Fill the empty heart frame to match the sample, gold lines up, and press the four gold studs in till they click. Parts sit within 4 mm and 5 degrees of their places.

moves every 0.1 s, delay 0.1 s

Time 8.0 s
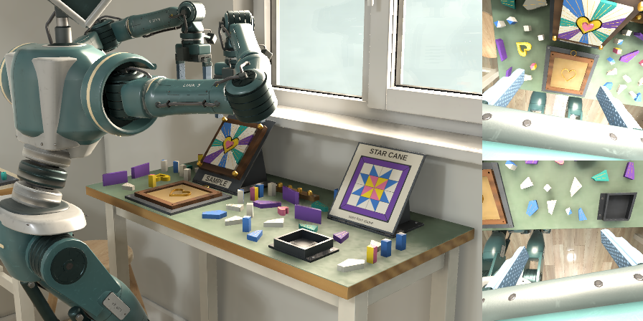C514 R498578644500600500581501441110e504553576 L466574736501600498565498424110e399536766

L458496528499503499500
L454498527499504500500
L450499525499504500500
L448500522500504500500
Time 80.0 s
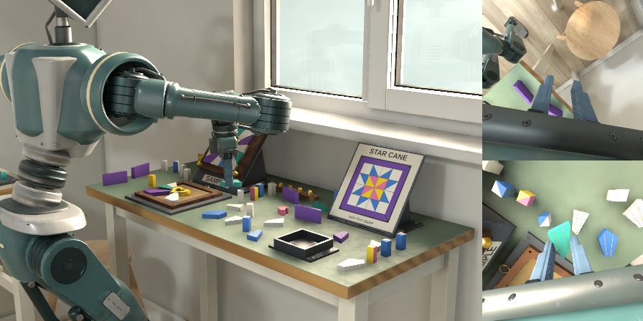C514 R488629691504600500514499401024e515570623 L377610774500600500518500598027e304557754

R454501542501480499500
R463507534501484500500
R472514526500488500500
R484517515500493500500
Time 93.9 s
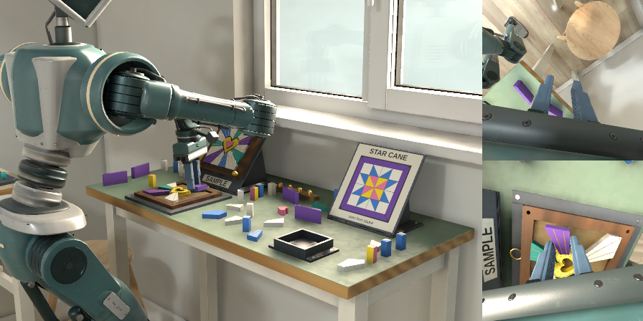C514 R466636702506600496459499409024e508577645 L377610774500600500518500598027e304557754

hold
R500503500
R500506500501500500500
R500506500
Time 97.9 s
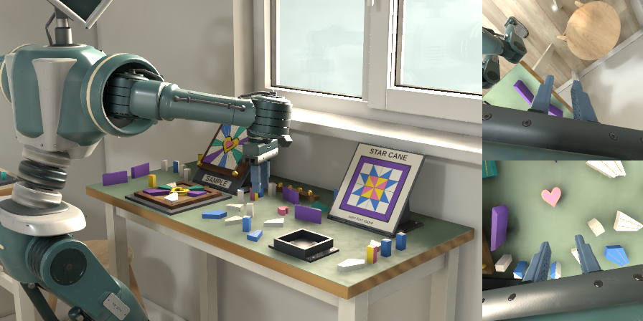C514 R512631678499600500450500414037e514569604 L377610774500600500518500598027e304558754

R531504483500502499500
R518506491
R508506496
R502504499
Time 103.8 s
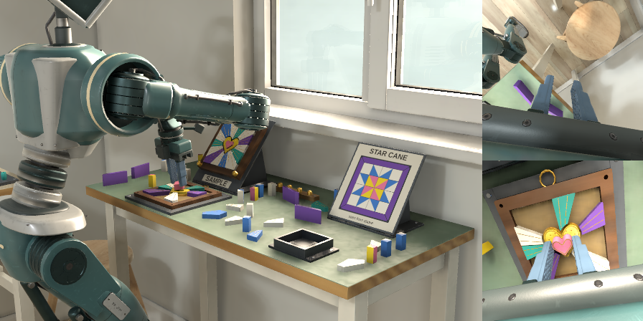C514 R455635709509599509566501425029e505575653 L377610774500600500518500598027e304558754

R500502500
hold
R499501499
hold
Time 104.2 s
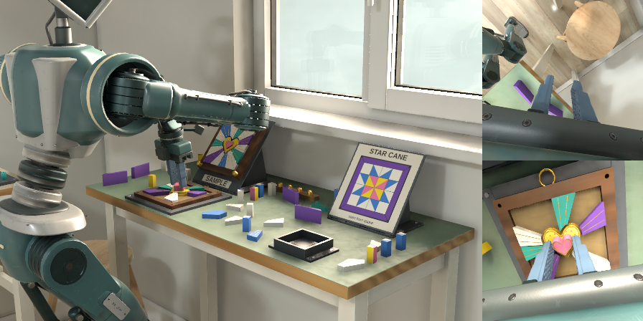C514 R455636709509599509566501425029e505575653 L377610774500600500518500598027e304558754

R498500499
R499501500498500502500
R500501500495500505500
R501502500495500506500
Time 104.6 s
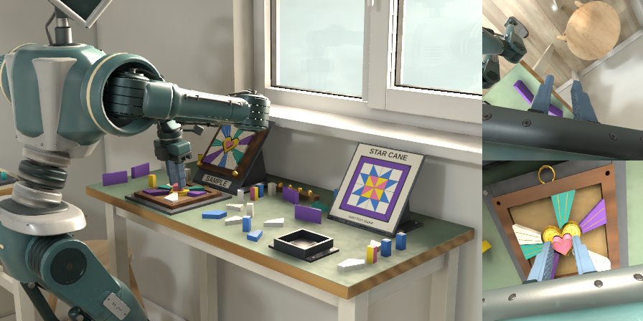C514 R455636708508599508566500425029e505575653 L377610774500600500518500598027e304558754

R501503500496500505500
R501503501497500503500
R501503501
R500504501499500501500
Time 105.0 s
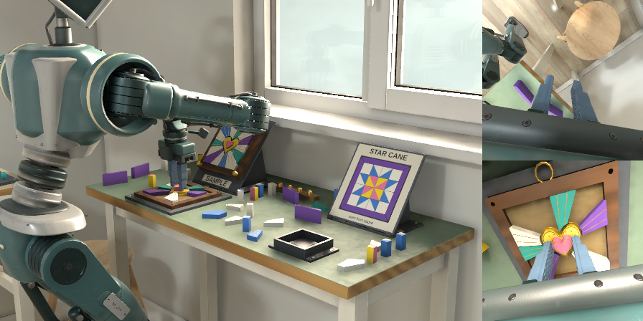C514 R455637708501600501566500425029e505576653 L377610774500600500518500598027e304558754

R500504500
R500503500
hold
hold
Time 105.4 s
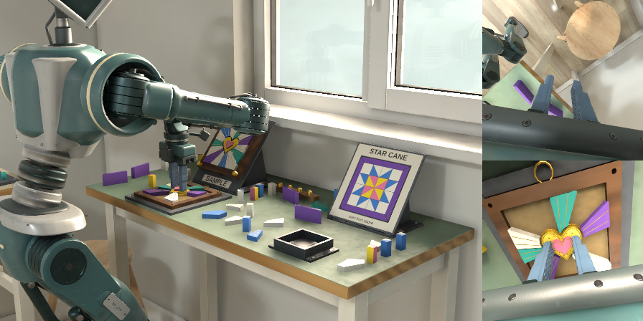C514 R455639709500600501566500425029e505577653 L377610774500600500518500598027e304558754

hold
R500500500500500500510
R500500500500500500505
hold
hold
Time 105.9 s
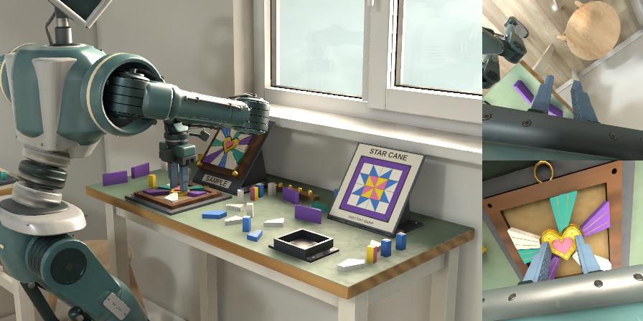C514 R455639709500600501566500425037e505577653 L377610774500600500518500598027e304558754

hold
hold
R501494497500501500500
R504487493500503500500
R510483483500507500500
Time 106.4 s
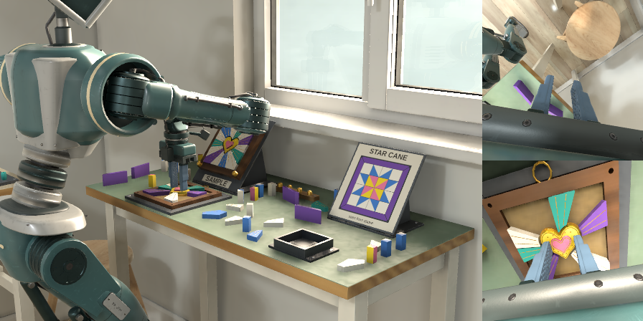C514 R456637708500600500565500424034e505577652 L377610774500600500518500598027e304558754

R517482471500513500507
R525488457500519500500
R530496449499523500500
R532500445499524500500
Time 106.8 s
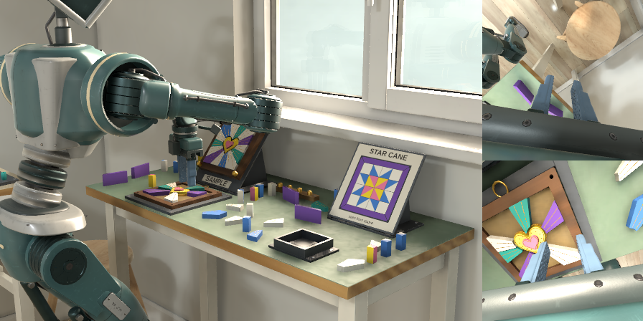C514 R464631693500600501547501411041e512573639 L377610774500600500518500598027e304558754

R531501445499524500500
R527502452499521500500
R522505461499517500500
R514508476500511500500
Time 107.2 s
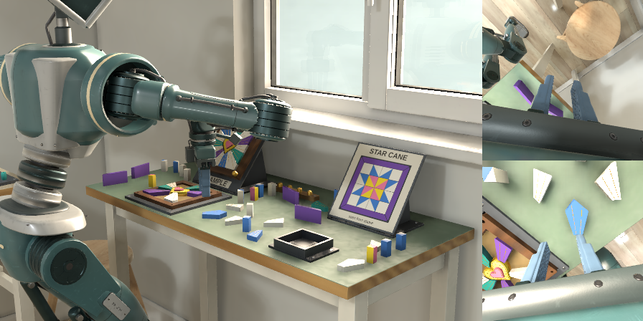C514 R476631671500600500515500401041e515572610 L377610774500600500518500598027e304558754

R507509488500506500500
R503506495
hold
hold
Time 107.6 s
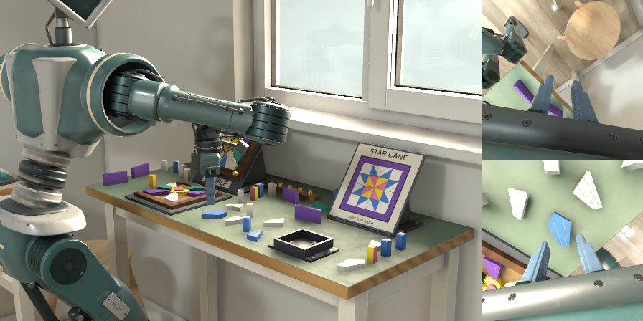C514 R479634666500600500507500400041e513571600 L377610774500600500518500598027e304558754

hold
R500505501
R500511501500501500500
R500516501
R500517500e499505502
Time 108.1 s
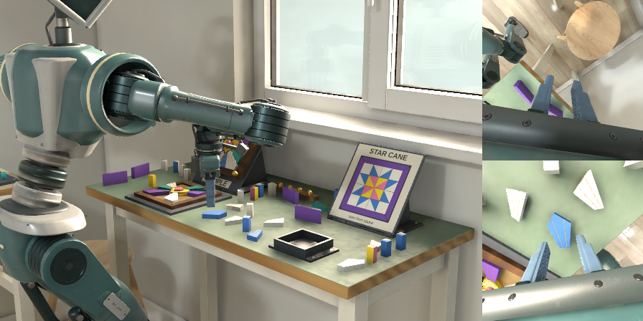C514 R479637666500600500507500400041e513573600 L377610774500600500518500598027e304558754

R500514500e500502502
R500509500
R500505500
hold
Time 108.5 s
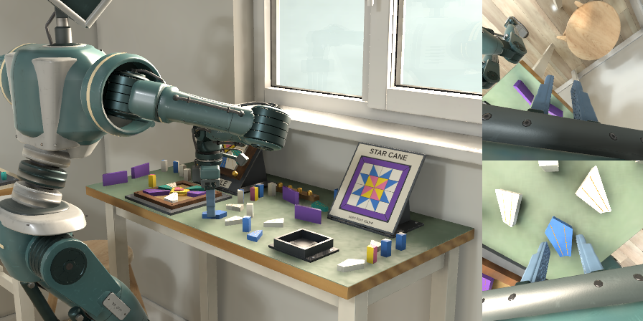C514 R479643666500600500506500400041e513574601 L377610774500600500518500598027e304558754

hold
R500500500500500500496
hold
R500500500500500500496
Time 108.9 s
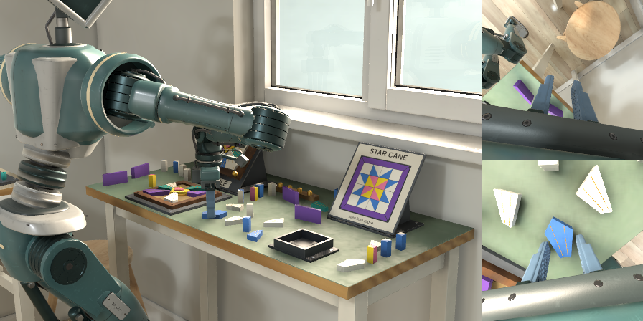C514 R479643666500600500506500400037e513574601 L377610774500600500518500598027e304558754

R500500500500500500496
R500500500500500500496
R500500500500500500496
hold
R500500500500500500496
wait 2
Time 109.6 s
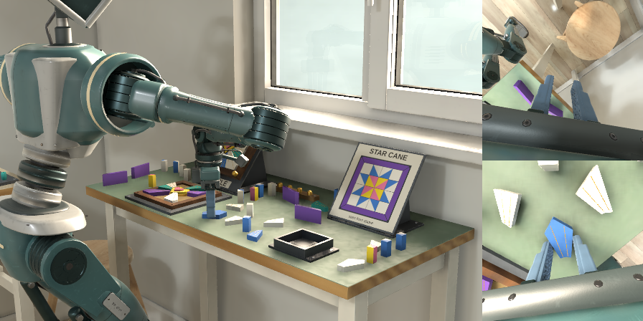C514 R479643666500600500506500400031e513574601 L377610774500600500518500598027e304558754

R500493500
R500485501
R499477504500498500500
R497473508500494500500
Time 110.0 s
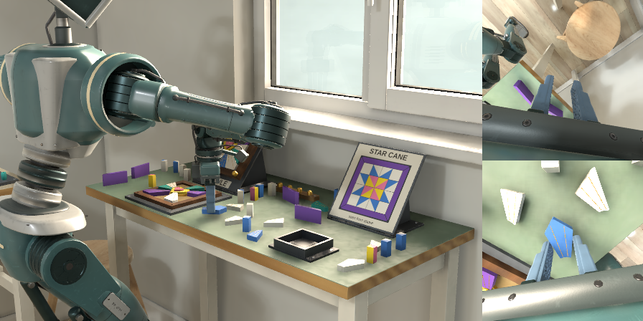C514 R479639667500600500506500400031e513573601 L377610774500600500518500598027e304558754

R492475521500485499500
R486481535500475499500
R480489548500465499500
R476496555501459498500
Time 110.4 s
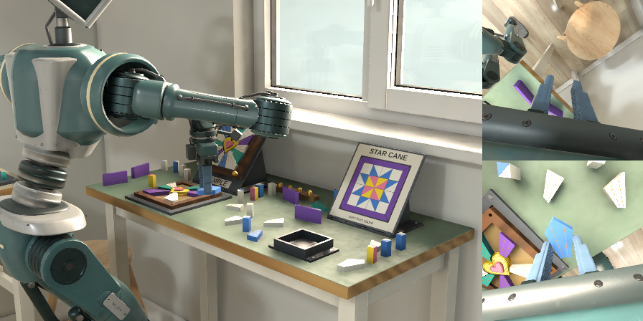C514 R475629678501600501534500406031e515570612 L377610774500600500518500598027e304558754

R475500559502457498500
R475501560502457499500
R475501559502458499500
R476502557503459500500
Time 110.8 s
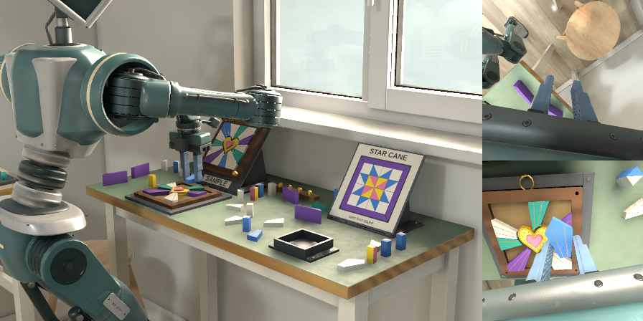C514 R464629703502600503584500446031e512571641 L377610774500600500518500598027e304558754

R480507547503466500500
R485513535502475500500
R491516520501486500500
R497515508501494500500
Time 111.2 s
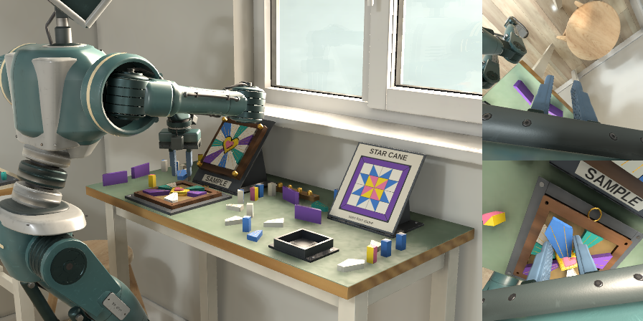C514 R456633722500600506599501488031e503571659 L377610774500600500518500598027e304558754

R500509502
hold
hold
hold
R500502500
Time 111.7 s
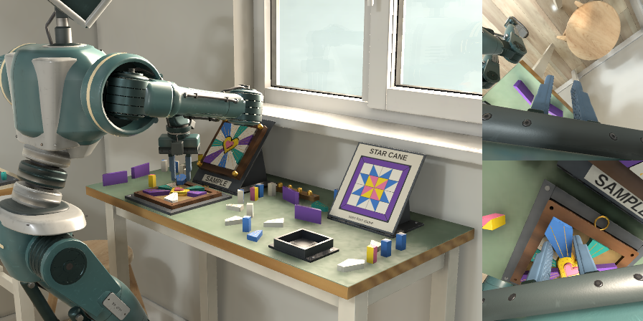C514 R456636723500600507600501491031e502573660 L377610774500600500518500598027e304558754

R500504500
R500506499
R500506499501499500500
R500504499
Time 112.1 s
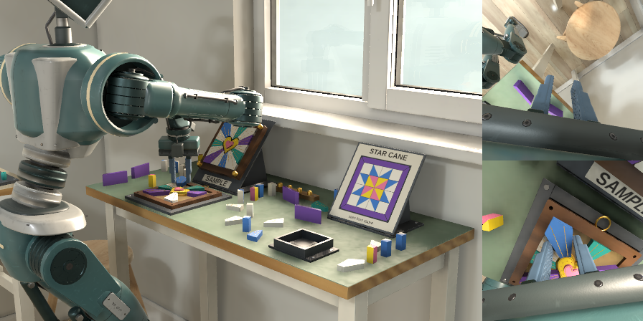C514 R456638723500600507600501491031e501574660 L377610774500600500518500598027e304558754

R499502498
R499501497
R499501497
R500501498498500500500
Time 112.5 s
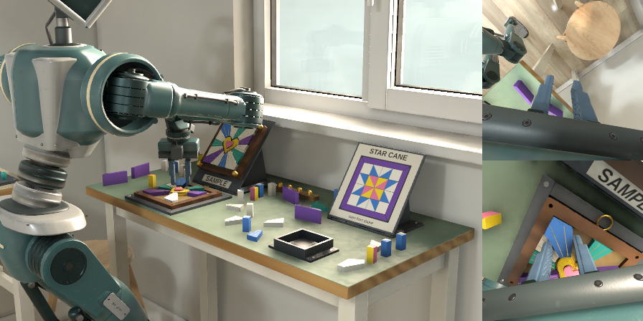C514 R456639722500600508600501491031e502575659 L377610774500600500518500598027e304558754

R500501499495500500500
R500501500494500500506
R500501500495500500500
hold
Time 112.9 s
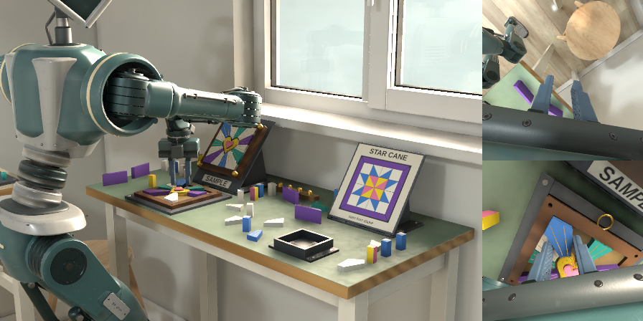C514 R456639722500600502600501491031e501575661 L377610774500600500518500598027e304558754

R500500500499500500500
hold
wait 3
R500500500500500500510
R500500500500500500505
